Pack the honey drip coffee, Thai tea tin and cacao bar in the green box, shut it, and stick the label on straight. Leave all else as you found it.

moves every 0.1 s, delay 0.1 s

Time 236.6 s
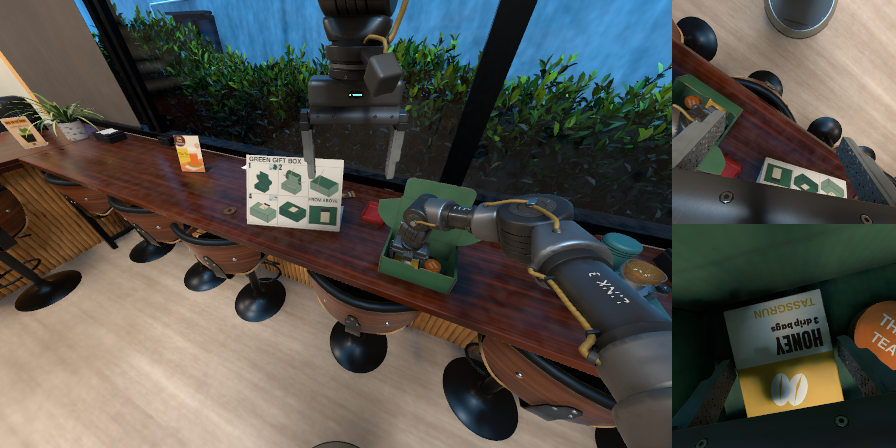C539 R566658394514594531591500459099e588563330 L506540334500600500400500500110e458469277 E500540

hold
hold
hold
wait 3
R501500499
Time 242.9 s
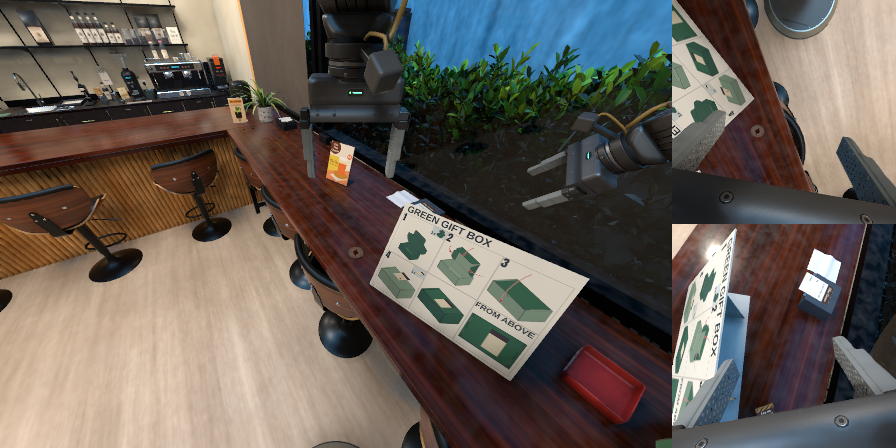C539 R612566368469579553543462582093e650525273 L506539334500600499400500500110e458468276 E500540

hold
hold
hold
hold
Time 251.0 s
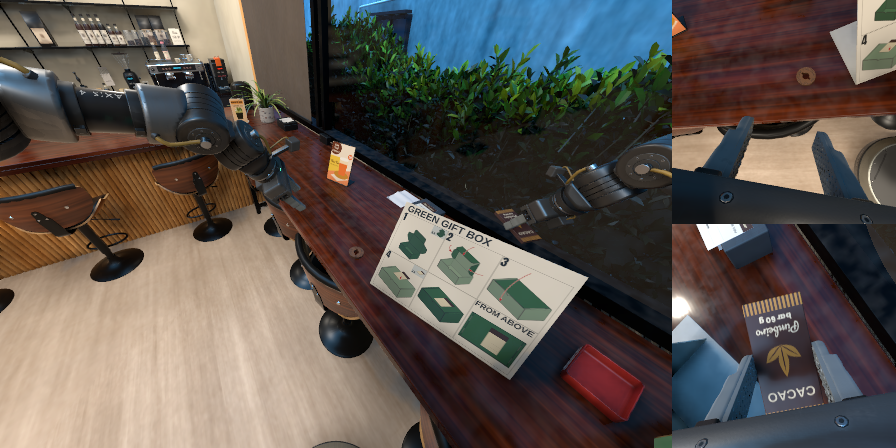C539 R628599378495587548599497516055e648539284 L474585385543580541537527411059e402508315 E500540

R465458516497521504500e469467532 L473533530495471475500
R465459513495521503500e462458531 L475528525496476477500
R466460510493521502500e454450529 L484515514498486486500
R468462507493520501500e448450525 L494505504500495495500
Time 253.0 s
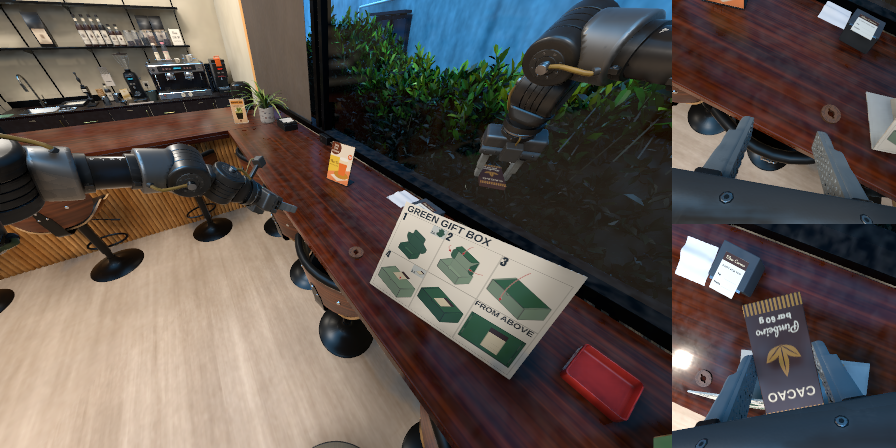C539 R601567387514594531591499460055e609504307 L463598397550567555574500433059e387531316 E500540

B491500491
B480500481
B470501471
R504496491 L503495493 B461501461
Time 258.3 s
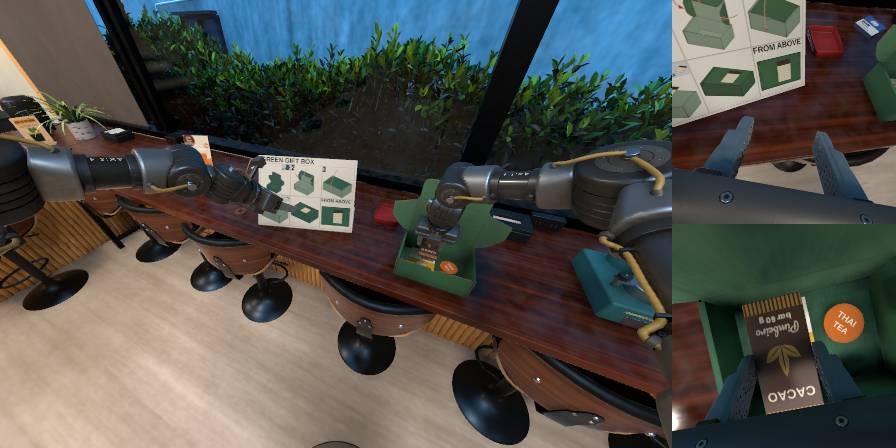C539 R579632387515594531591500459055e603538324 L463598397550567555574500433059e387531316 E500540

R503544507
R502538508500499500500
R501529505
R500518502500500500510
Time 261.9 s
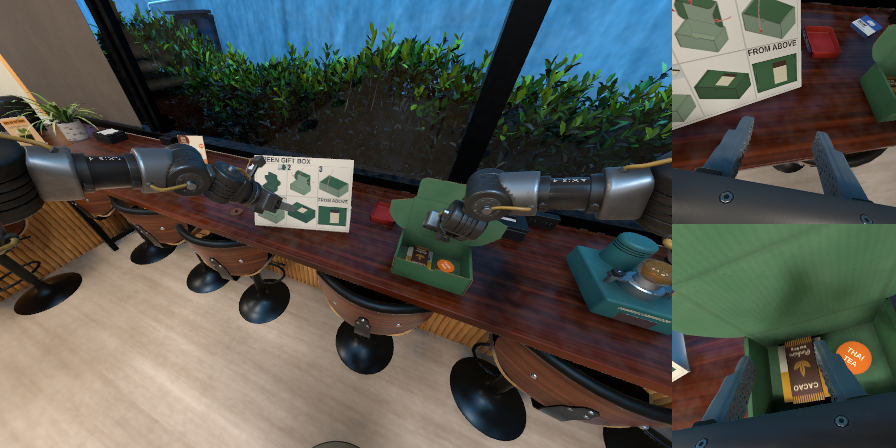C539 R579615388514572568592517464059e619535315 L463598397550567555574500433059e388530316 E500540

R504501500 L505500501 B501500438
B501500432
R502499499 B502500430
L500499499 B501500433
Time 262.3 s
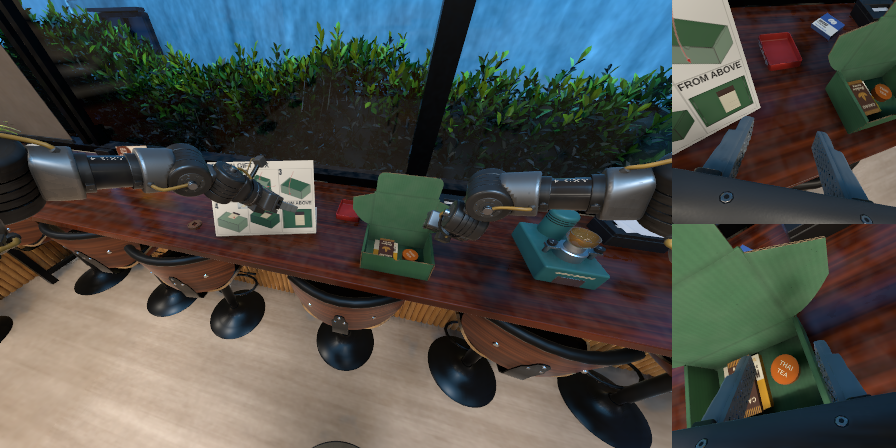C539 R579615388514573567592517464059e619535315 L463598397550567555574500433059e387530316 E500540

B501500441
R498499499 B501500451
L497500499 B501500463
B500500479
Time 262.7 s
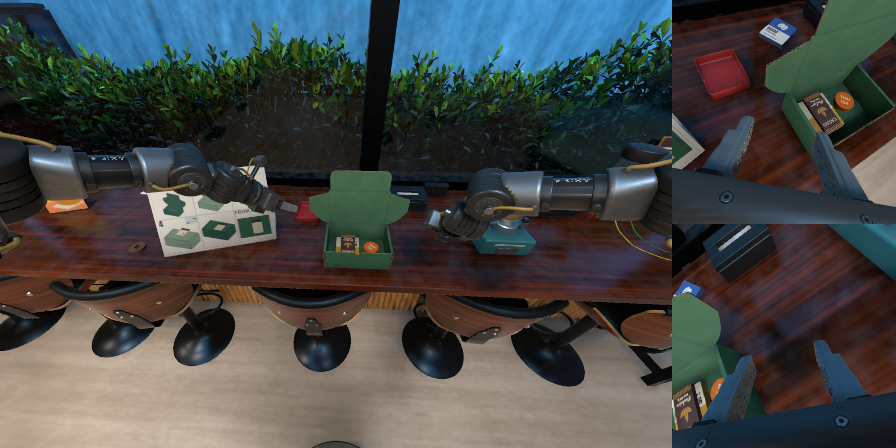C539 R580615388513572568592517464059e620535313 L463598398549567555574500433059e389530319 E500540

R497500500
R496499500 L496499499
hold
hold
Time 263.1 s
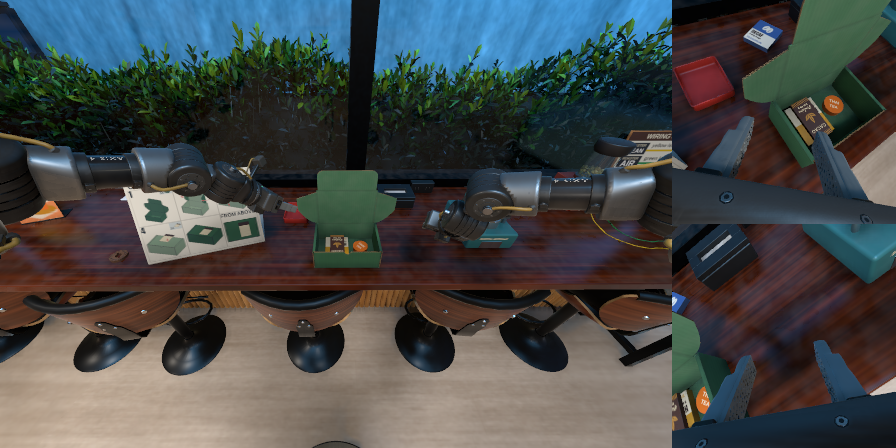C539 R579615388513572568592517464059e618535315 L463598397549567555574500433059e387530316 E500540

hold
L502500500
hold
hold
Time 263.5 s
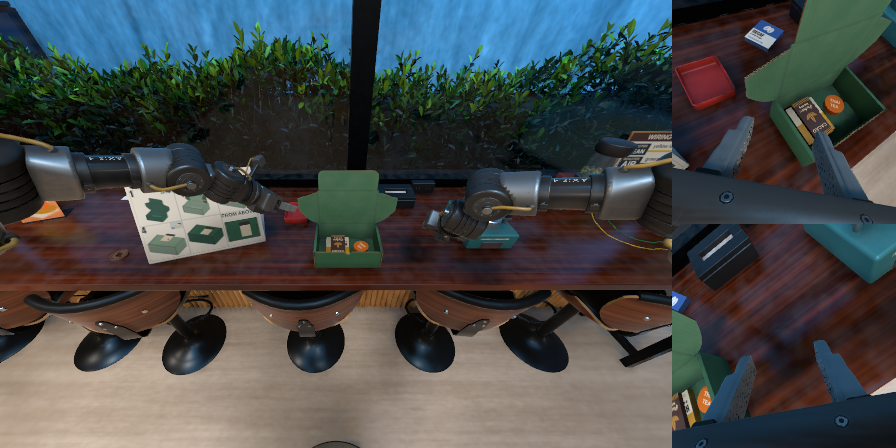C539 R579615388513572568592517464059e618535315 L463598397550567555574500433059e387530316 E500540

hold
R483497510497485501500 L500510515
R468494521495470501500 L501521530
R467494530498464500500 L502526537
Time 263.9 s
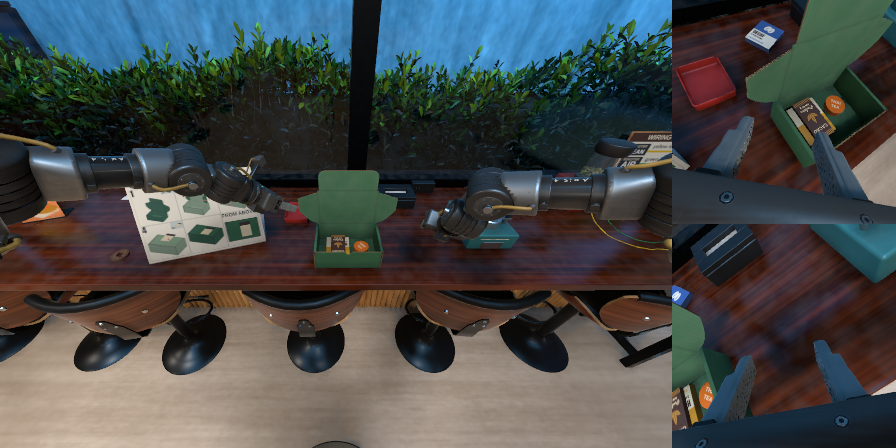C539 R576614390507574567594517471059e620536315 L463599400550567555574500433059e389532318 E500540

R469495535501463499500e497505503 L502525538
R473497540506462498500e491509508 L501523534
R477498542510461496500 L500519527
R483500541512462495500 L499511516
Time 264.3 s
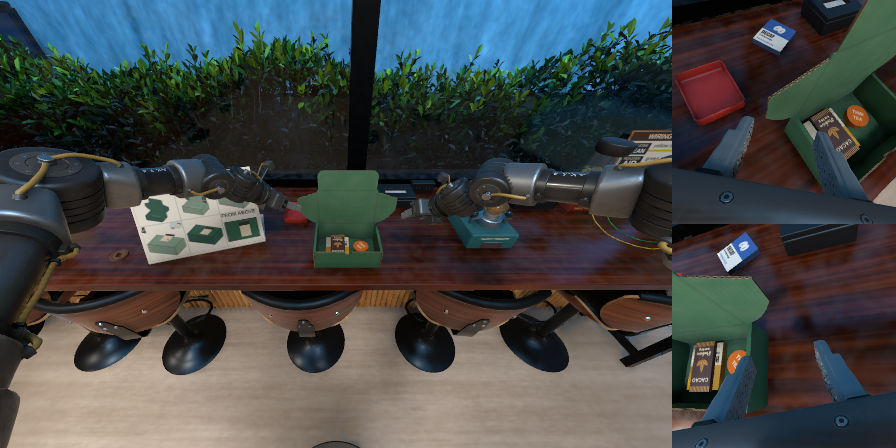C539 R562612404474574562596514524059e618538316 L463610415550567555574500433059e399542324 E500540

R488500537513465495500
R494500522509478496500
hold
R499499500502499500500
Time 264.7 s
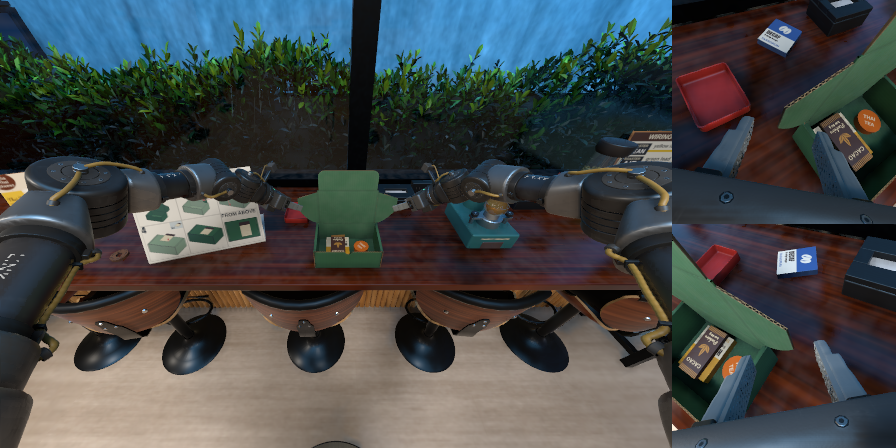C539 R557613419451568555575501566059e609545322 L463613419550567555574500433059e403545326 E500540

hold
hold
hold
hold
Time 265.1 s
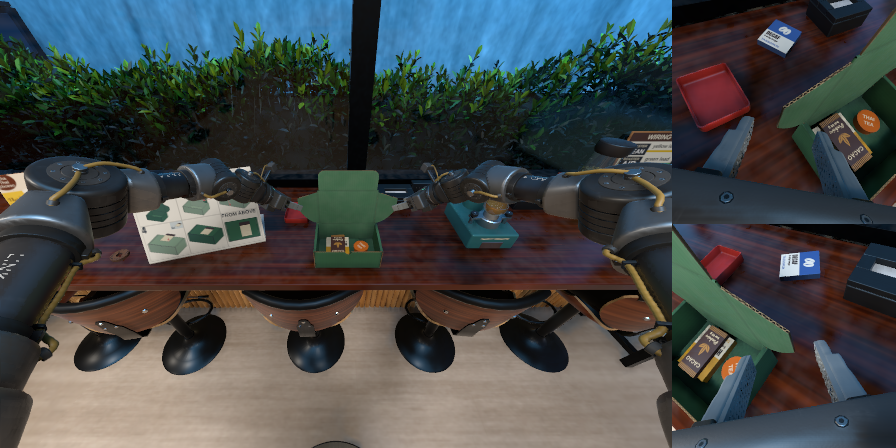C539 R557613419450567555574499567059e609545323 L463613419550567555574500433059e403545327 E500540

R500500501
R500500501 L500500500
hold
hold
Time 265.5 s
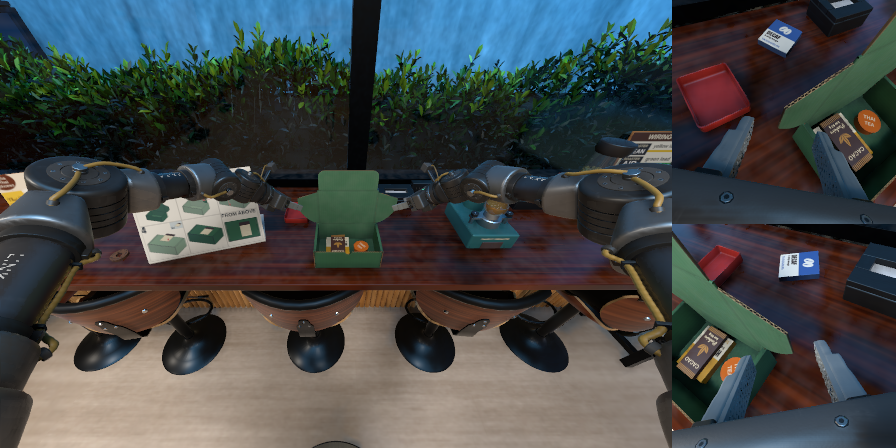C539 R557613420450567555574499567059e608545323 L463613419550567555574500433059e403545326 E500540

R491509506499500500500 L511509507
R483518512499500501488 L520518512500500500488
R481520514 L520521513
R486517511500500500472 L515516512500500499472
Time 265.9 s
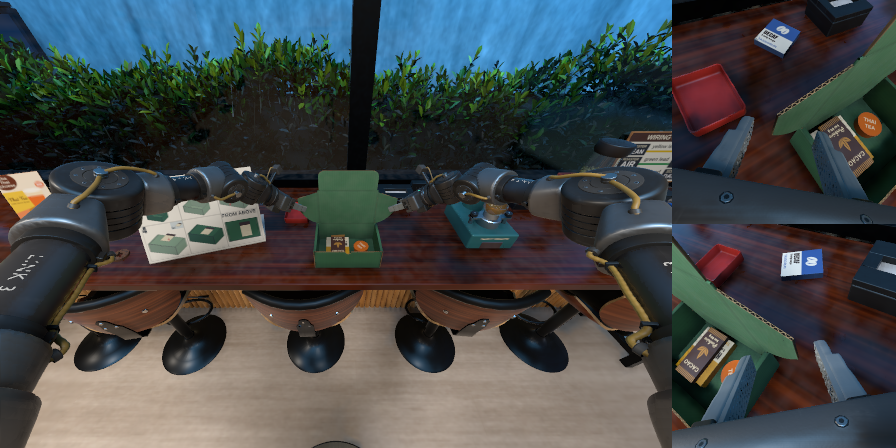C539 R553616423450567555574501567059e604549326 L468617422550567555574500433059e409549329 E500540

R491510506 L510510506
R495504501 L505504501
R497501499 L502501499
R497501499500501500500 L502501499500498500500
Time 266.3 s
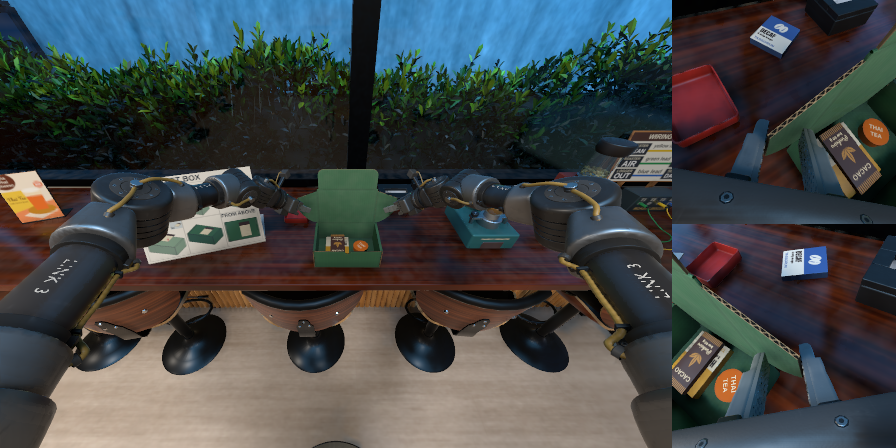C539 R549622425450567555574501567031e597553327 L472622425550567555574499433031e415554330 E500540

R498501498500506500500 L502501498500493500500
R498501496500513500500 L502501496500487500500
R499500493500517500500 L502500493500483500500
R498500491500519500500 L502500491500481501500
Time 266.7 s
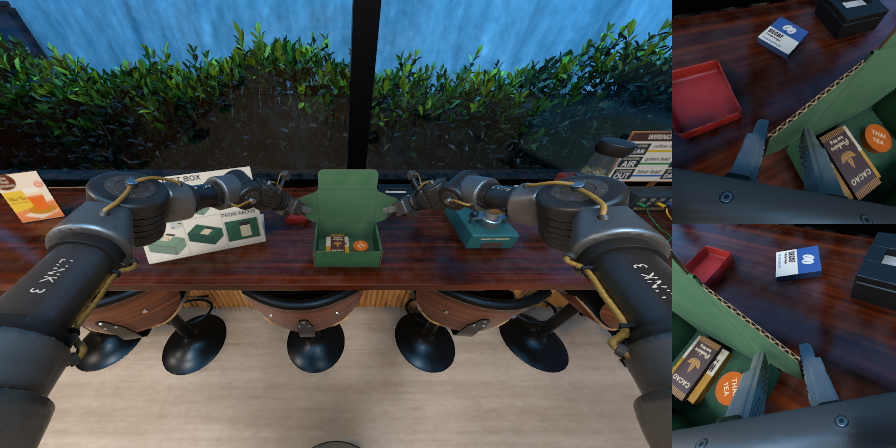C539 R549622425453567558578501562031e600552327 L472622425546567559579499439031e414553330 E500540

R498500492500519500500 L503500492500481500500
R497500492500520500500 L504500492500480500500
R496500492500519500500e490494504 L504500492500481500500e515495504
R495500492500518500496 L504500492500482500496e518497504
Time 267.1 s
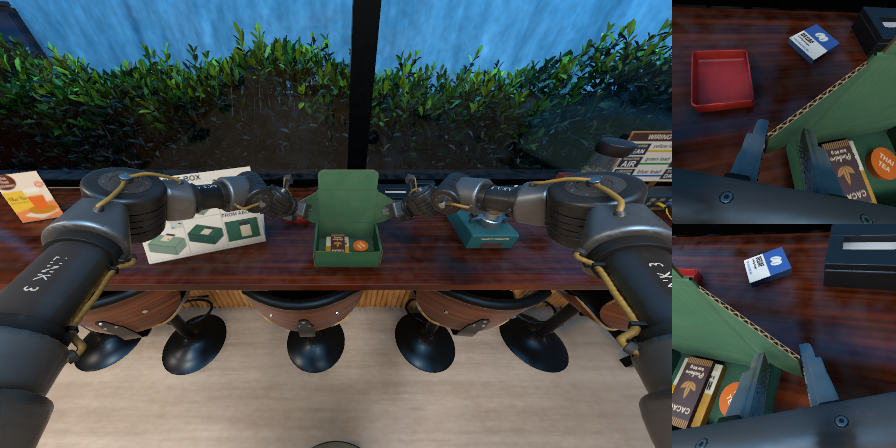C539 R549622421475567570594500534031e601550326 L472622421524567570594500467031e415551330 E500540

R494500493500515500500 L505500493500485500500e519498504
R494500494499511500492 L505500494500488500495
R494500495500507500500 L507500494500493500500
R495500494500505500495 L506500494500496500495
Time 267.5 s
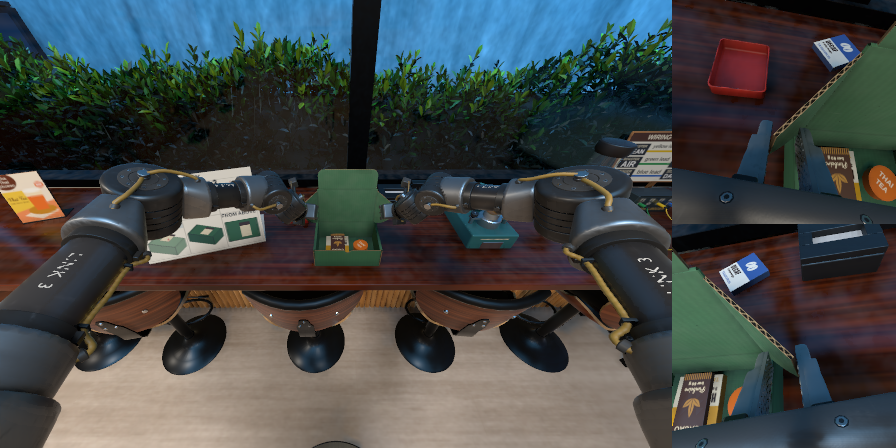C539 R547622418491567573599500512023e596549328 L474622418508567574599500489024e422550332 E500540

R493500493500503500500 L507500494500497500500
R494500494500503500494 L506499494500497500494
R492499493500503500500 L508499493500497500500
R493500493500503500493 L507499493500496500493
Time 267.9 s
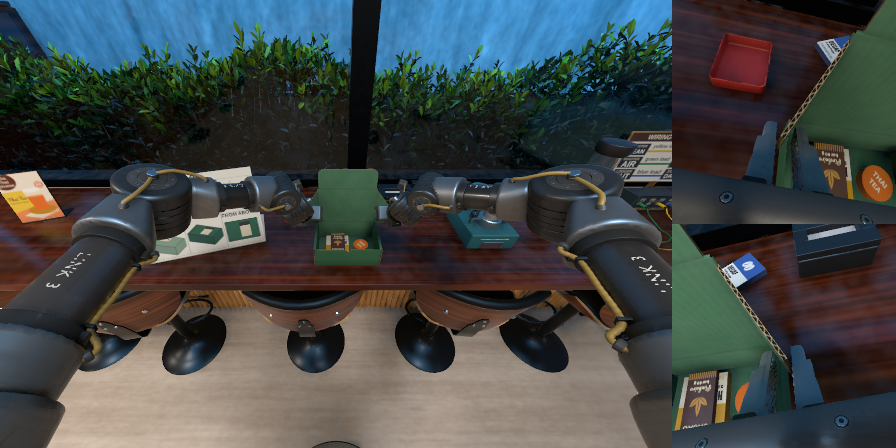C539 R544622415495567574600500507015e594549329 L477622415505567574600500494014e425550332 E500540

R490500493500503500493 L509500493500497500493
R493500494500505499500 L507500495500496501500
R492500495500505499500 L509500495500495501500
R490501495501504500500 L510500495501495500500
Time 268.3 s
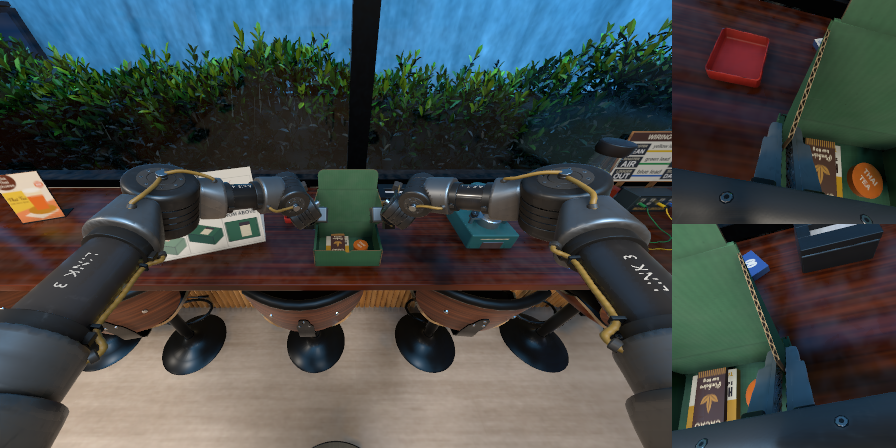C539 R540622413497567574600501503006e590549330 L481622412502567574600499498006e429551332 E500540

R493503494506503500500 L507503494506497500500
R496506492512502500495 L503506492512499500495
R499508491517501500500 L501509490517500500500
R499510491519500500500 L501510490519500500500
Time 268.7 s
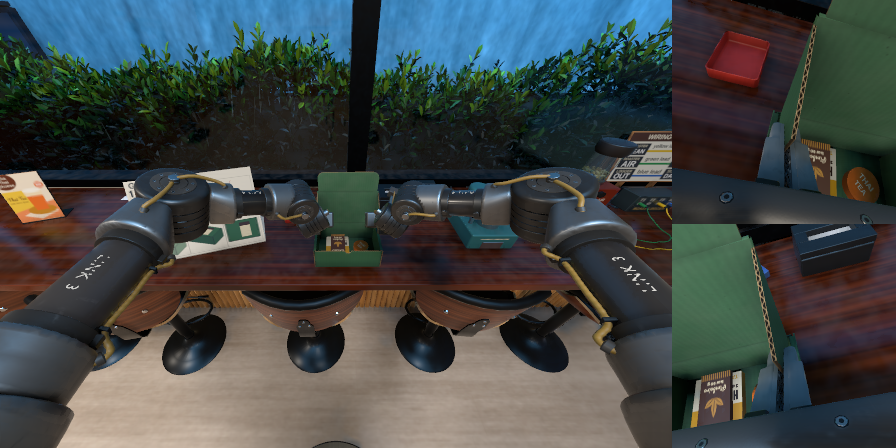C539 R537623410501560580600500499002e589552330 L484623410499560580600500502002e431553332 E500540

R499511491519499500500e498509500 L501512491519500500500
R500512491519499500500e487503504 L501512492519500500500
R499512492517500500500e475502506 L501512492518500500500
R499510494515500500500e471505505 L500510494516500500500
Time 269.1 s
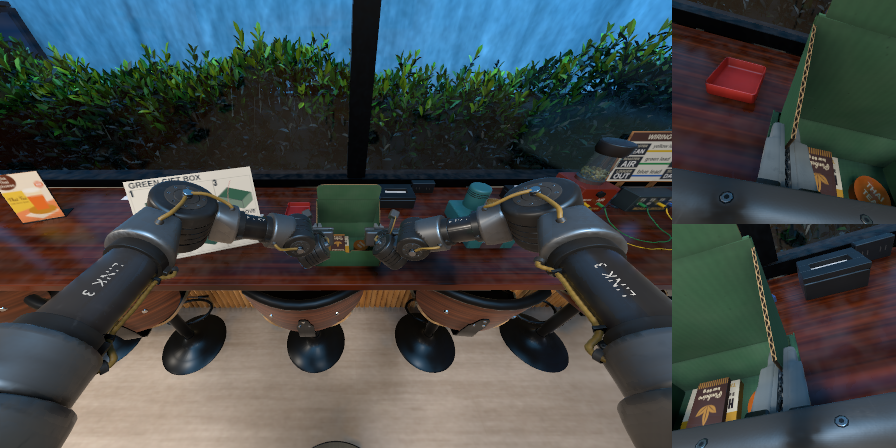C539 R537628406501535594600501499002e587556330 L484628406498535594600499502002e432559332 E500540

R497508497512499500500e483516502 L500508496512500500500
R499505498509499500500e498525498 L501506497509501500500
R502503498e503517498 L502504498505501500500
Re501505500
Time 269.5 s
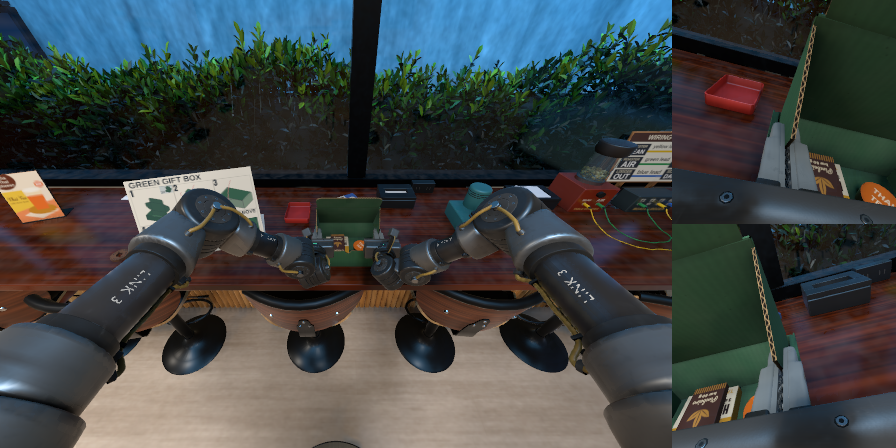C539 R537632405501517599600501499002e581563331 L484632404498517599600499502002e440563332 E500540

R499499500
hold
hold
hold
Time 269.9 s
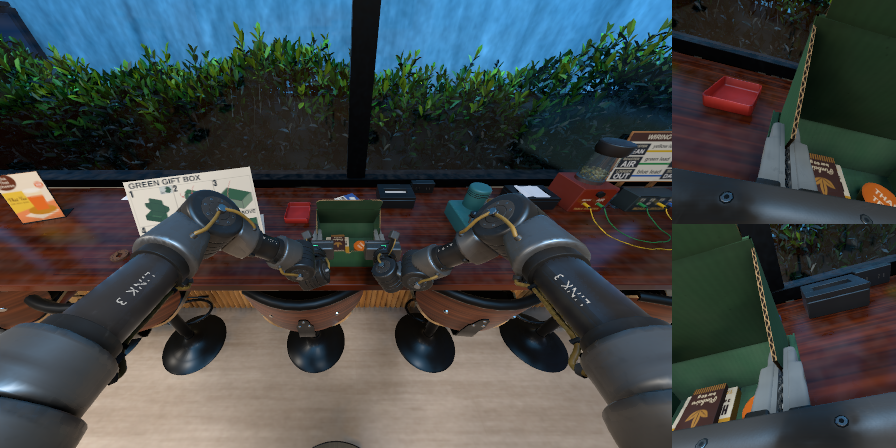C539 R537632404501516599600501499002e581564331 L484632404498515599600499502002e441563332 E500540

R500500499500500500536
hold
R499499500
hold
